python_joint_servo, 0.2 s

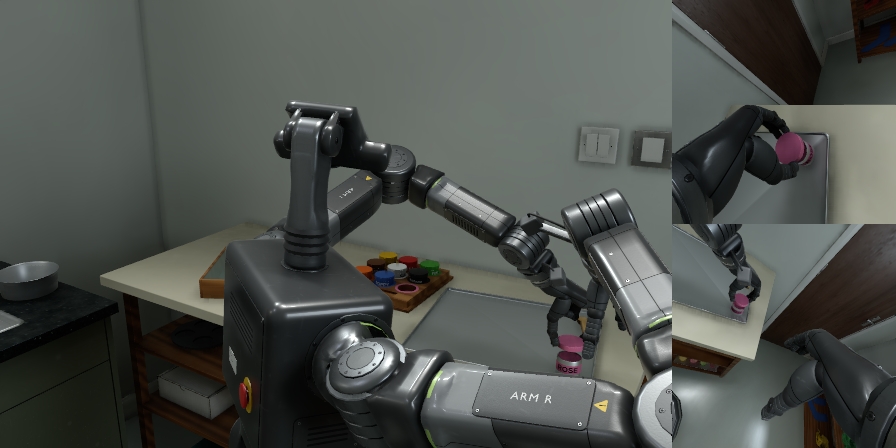R joints 120 60 -82 124 -90 81 -133, 416 -188 231, 0 0 -100, 94 34 0, 96, tips 15 -12 123, 21 106 124, 4 106 125, -13 107 122, -28 104 102. L joints 119 23 -119 94 75 -50 67, 572 46 82, 0 0 -100, -97 24 0, 46, tips 15 -16 124, 24 -78 125, 6 -77 125, -10 -42 56, -22 -42 51. Torso joints 238. Base. Camera -222 -781 646, 34 89 -29, 93 -36 -1
right.servo_j([2.086, 1.051, -1.433, 2.160, -1.573, 1.413, -2.329])
right.gripper.move(0.096)
right.move_thumb(0.015, -0.012, 0.123)
right.move_index(0.021, 0.106, 0.124)
right.move_middle(0.004, 0.106, 0.125)
right.move_ring(-0.013, 0.107, 0.122)
right.move_little(-0.028, 0.104, 0.102)
left.servo_j([2.078, 0.394, -2.073, 1.648, 1.317, -0.879, 1.176])
left.gripper.move(0.046)
left.move_thumb(0.015, -0.016, 0.124)
left.move_index(0.024, -0.078, 0.125)
left.move_middle(0.006, -0.077, 0.125)
left.move_ring(-0.010, -0.042, 0.056)
left.move_little(-0.022, -0.042, 0.051)
torso.move(0.238)
base.move(0.000, 0.000, 0.000)

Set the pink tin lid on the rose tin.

left.servo_j([2.073, 0.394, -2.074, 1.648, 1.311, -0.876, 1.179])
left.gripper.move(0.031)
left.move_thumb(0.016, -0.027, 0.123)
left.move_index(0.024, -0.071, 0.124)
left.move_middle(0.006, -0.072, 0.124)
left.move_little(-0.021, -0.041, 0.051)
